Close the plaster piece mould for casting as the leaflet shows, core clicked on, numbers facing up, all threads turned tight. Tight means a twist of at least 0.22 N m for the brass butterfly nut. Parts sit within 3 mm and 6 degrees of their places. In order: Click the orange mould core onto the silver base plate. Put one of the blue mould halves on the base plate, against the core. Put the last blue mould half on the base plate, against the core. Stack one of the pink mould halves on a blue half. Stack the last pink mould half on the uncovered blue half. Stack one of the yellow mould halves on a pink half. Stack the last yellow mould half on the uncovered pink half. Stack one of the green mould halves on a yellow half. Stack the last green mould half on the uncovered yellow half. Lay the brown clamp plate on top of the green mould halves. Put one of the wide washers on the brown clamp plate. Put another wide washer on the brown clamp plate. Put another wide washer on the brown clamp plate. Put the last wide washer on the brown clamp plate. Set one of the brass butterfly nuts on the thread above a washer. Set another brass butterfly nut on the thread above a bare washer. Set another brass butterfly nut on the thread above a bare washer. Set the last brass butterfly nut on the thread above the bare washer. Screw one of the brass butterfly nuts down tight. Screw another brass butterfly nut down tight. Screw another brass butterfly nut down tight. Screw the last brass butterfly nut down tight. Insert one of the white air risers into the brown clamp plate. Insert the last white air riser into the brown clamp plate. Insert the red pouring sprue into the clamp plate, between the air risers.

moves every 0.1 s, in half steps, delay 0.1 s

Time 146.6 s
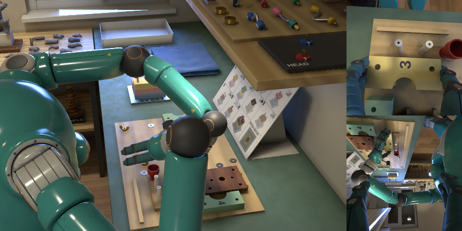C531 R493637440475564573405500468126t500425646i512574647m488574647e494664363 L501701490453588492483500599125t500573646i512431646m488431646e473625539

L490454565500518500500
L486470585500522500500
L485480597498524501500
L484484602498526501500
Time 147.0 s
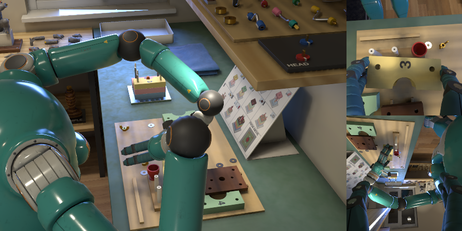C531 R493637440475564573405500468126t500425646i512574647m488574647e494664363 L498694508453588499499500600125t500573646i512431646m488431646e469618551

L482486603501526502500i500530504m500529504
L483484605503528501500
L484484602500528500500
L484484602500526500500
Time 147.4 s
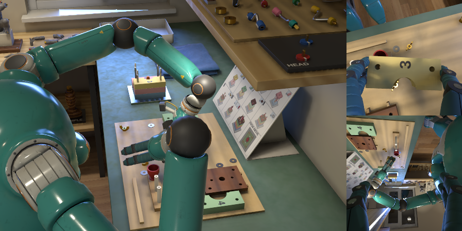C531 R493637440475564573405500468126t500425646i512574647m488574647e494664363 L494690531454588509520501598125t500573646i512431646m488431646e462614565

L484486602500526500500e465478546
L485486604500526500500
L484484602502526499500
L484484602503528501500
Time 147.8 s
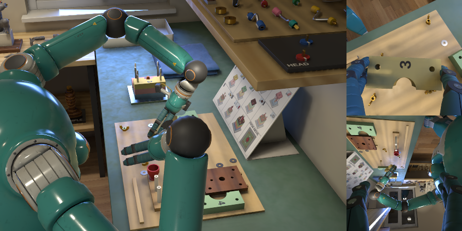C531 R493637440475564573405500468126t500425646i512574647m488574647e494664363 L491687554457588518539500592125t500573646i512431646m488431646e453610576

L484486602501528502500
L484486602500526500500
L482486603500526500500
L483484605500526500500
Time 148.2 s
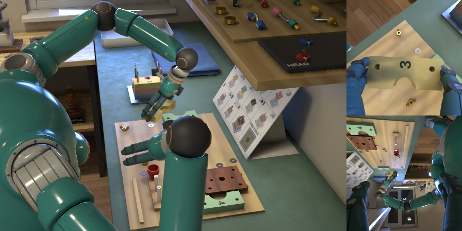C531 R493637440475564573405500468126t500425646i512574647m488574647e494664363 L487684577461588526557501582125t500573646i512431646m488431646e443608585

L484486602500526500500e452492533
L483486600502526499500e452488528
L484484602502528499500
L484482602500528500500
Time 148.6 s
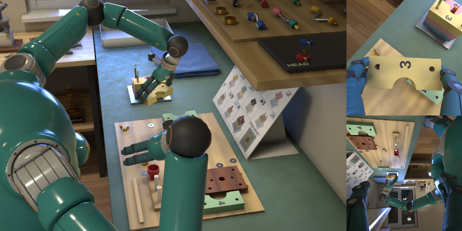C531 R493636440475564573405500468126t500425646i512574647m488574647e494664363 L484681600468588534573500569125t500573646i512431646m488431646e432606592

L482488603500526500500
L484486602502526499500t500466506i500531504
L484484602502526499500
L484484602500526500500e461500515
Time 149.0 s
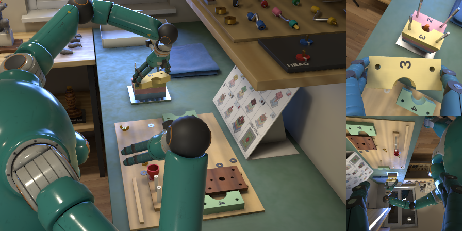C531 R493637440475564573405500468126t500425646i512574647m488574647e494664363 L480678624475588540585500553125t500573646i512431646m488431646e422607597

L483486605500528500500e466500512
L483484605502528499500
L482486603502526499500
L485488599500526500500
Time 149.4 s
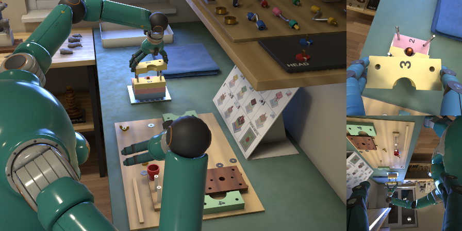C531 R493637440475564573405500468126t500425646i512574647m488574647e494664363 L476675647483588544594500535125t500573646i512431646m488431646e415609600

L486492589500524500500
L487498573502520499500
L491502549502514499500
L497506526502508499500
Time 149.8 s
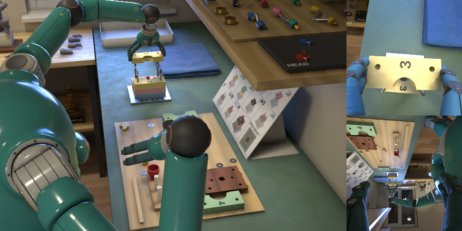C531 R493637440475564573405500468126t500425646i512574647m488574647e494664363 L473674663490588546598501520125t500573646i512431646m488431646e414612602

L501506511
hold
hold
hold
hold
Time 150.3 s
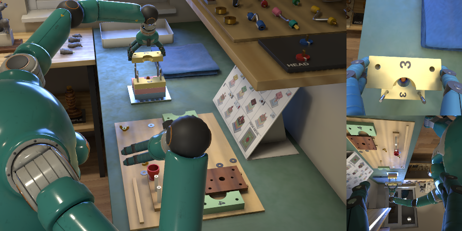C531 R493637440475564573405500468126t500425646i512574647m488574647e494664363 L473675665491588547598500519125t500573646i512431646m488431646e414612602

L497498499498500496500
L497500499496500493500
L497500499496500493500
L497502499497500495500
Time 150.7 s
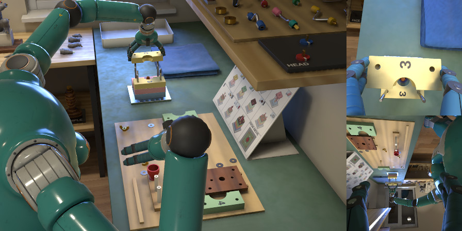C531 R493637440475564573405500468126t500425646i512574647m488574647e494664363 L473676665494589545598497519125t500573646i512431646m488431646e412612602

L499506498498500496500
L500512500
L500516500
L500518500
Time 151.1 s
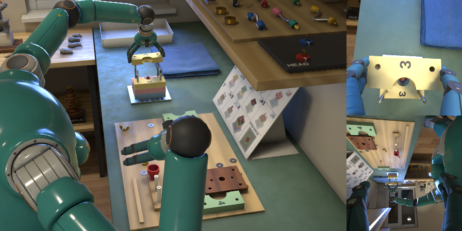C531 R493637440475564573405500468126t500425646i512574647m488574647e494664363 L473678665495589544598496519125t500573646i512431646m488431646e411613603

L498522501
L498524501
L499528498
L499526498
